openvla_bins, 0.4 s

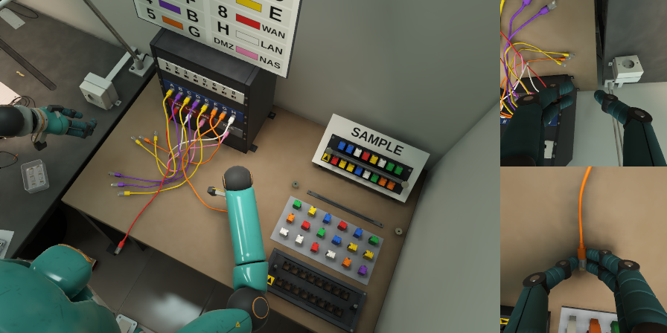R -38 135 1214, -3 43 90, 22 -88 43, 9, tips 0 -16 145, 12 11 147, -12 10 146. L -454 -126 1126, 36 -11 93, -79 -57 23, 31, tips 0 24 145, 12 -23 147, -12 -23 147. Base. Camera 1171, 3 -43 -90

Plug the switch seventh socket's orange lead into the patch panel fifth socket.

127 118 105 127 127 126 0 128 131 127 128 126 127 128 125 127 143 141 127 148 141 153 85 128 133 128 128 123 128 128 123 128 128 128 128
